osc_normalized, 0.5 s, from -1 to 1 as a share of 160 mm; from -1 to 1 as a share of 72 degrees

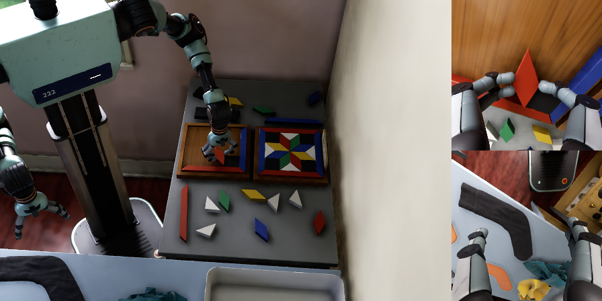R 262 -244 170, 0 0 -100, 0 100 0, 126, tips 0 -75 146, 12 74 147, -12 74 147. L 219 419 34, 0 -1 -100, 21 98 -1, 34, tips 0 26 129, 12 -24 131, -12 -25 130. Base. Camera 1224 -160 1402, -56 34 -75, 53 85 -1

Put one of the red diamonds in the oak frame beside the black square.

[0.000, 0.000, 0.000, 0.000, 0.000, 0.000, -1.00, 0.000, 0.000, 0.000, 0.000, 0.000, 0.000, 0.000, 0.000, 0.000, 0.004, 0.005, -0.008, 0.000, 0.000, 0.000, 0.43, 0.000, 0.045, 0.013, 0.000, -0.042, 0.008, 0.000, -0.035, 0.007, 0.000, 0.000, 0.000]
